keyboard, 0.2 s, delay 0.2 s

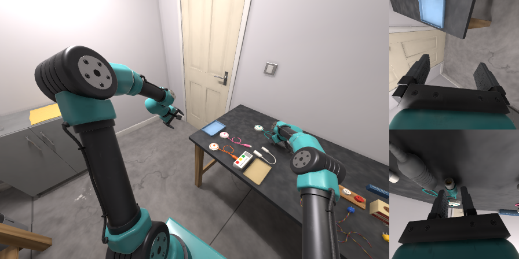R 572 677 676, -4 85 53, -89 21 -40, 29. L -116 486 661, 45 81 38, -59 59 -55, 94. Camera 710, 0 65 76, 100 0 0

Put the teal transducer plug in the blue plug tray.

R> f1 x5
